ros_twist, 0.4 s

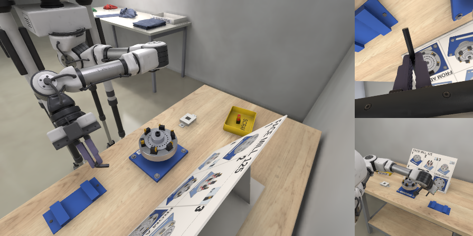R 709 -182 933, 66 0 -75, 20 97 17, 7. Base. Camera 1058 -244 1329, -52 57 -64, 72 69 2

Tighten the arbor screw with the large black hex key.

twist: {linear: {x: 0.032, y: 0.135, z: 0.078}, angular: {x: -1.38, y: -0.26, z: 1.29}}
gripper: {position: 0.000}
cmd_vel: {linear: {x: 0.000, y: 0.000}, angular: {z: 0.000}}
